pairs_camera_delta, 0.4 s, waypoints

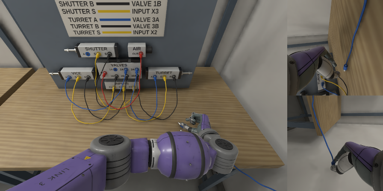R 546 283 282, 83 41 39, 2 -71 71, 1, tips 15 35 124, 16 59 126, 6 44 64, -10 42 57. L 186 117 567, -55 -4 84, -75 47 -47, 9, tips 15 -30 125, 15 -64 125, 6 -44 74, -10 -40 67. Base. Head 0 45. Camera 528, 0 -71 -70

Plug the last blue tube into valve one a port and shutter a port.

R: position x=+0 y=+0 z=+0 grip=-1 thumb thumb_x=+1 thumb_y=+8 thumb_z=-2 index index_x=+1 index_y=-9 index_z=-3 middle middle_x=+0 middle_y=+0 middle_z=+0 ring ring_x=+0 ring_y=+0 ring_z=+0 | L: position x=-3 y=+25 z=+29 grip=-1 thumb thumb_x=+0 thumb_y=+1 thumb_z=+0 index index_x=+0 index_y=+0 index_z=+0 middle middle_x=+0 middle_y=+0 middle_z=+0 ring ring_x=+0 ring_y=+0 ring_z=+0 | base forward=+0 left=+0 turn_left=+0.0
